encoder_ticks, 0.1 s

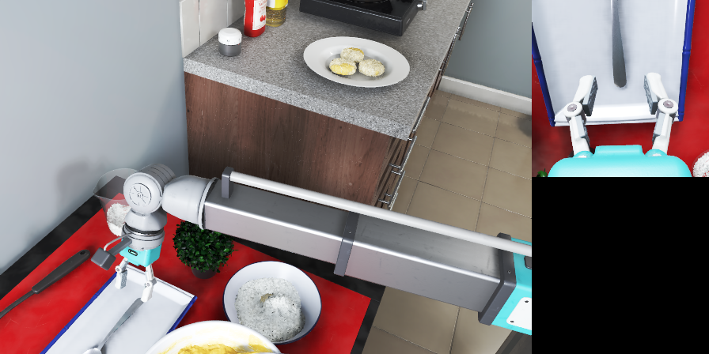R joints 81 191 192 22 -86 99, 259 -854 54, 38 -1 -92, -1 -100 1, 42. Torso joints 495. Camera 639 -466 766, -70 -29 -65, -44 90 7
2970,191,192,2301,1069,3171,42,495

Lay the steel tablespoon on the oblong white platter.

2971,190,192,2307,1069,3169,42,523
